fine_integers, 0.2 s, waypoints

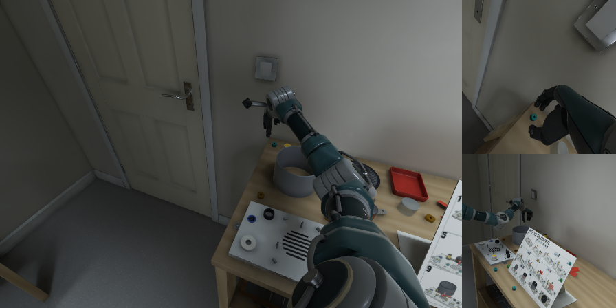R 518 -703 992, 3 -5 -100, 62 -78 5, 38, tips 15 21 124, 24 73 125, 7 74 126, -10 41 66, -21 39 59. Base. Head -46 40. Camera 112 -68 1493, 53 -55 -65, -72 -69 0
51828,-70315,99200,29142,10237,150,3762,1478,2062,12417,2419,7296,12520,668,7352,12556,-1007,4072,6579,-2125,3929,5931,0,0,0,-8056,6972

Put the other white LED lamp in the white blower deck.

49948,-74699,97460,29321,9870,251,3761,1488,2095,12423,2416,7300,12518,670,7348,12560,-1010,4068,6500,-2176,3937,5856,3,5,-2,-8056,6972
